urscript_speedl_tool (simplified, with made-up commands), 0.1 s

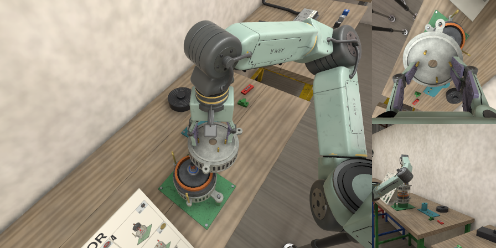R 23 433 286, 0 100 0, -99 0 12, 72. Base. Camera 700, -8 79 60, 100 10 0

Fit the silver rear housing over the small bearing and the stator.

speedl(in_tool([0.028, 0.034, 0.028, 0.03, -0.02, -0.13]), a=5)
rq_move(121)
set_base([0.000, 0.000, 0.00])
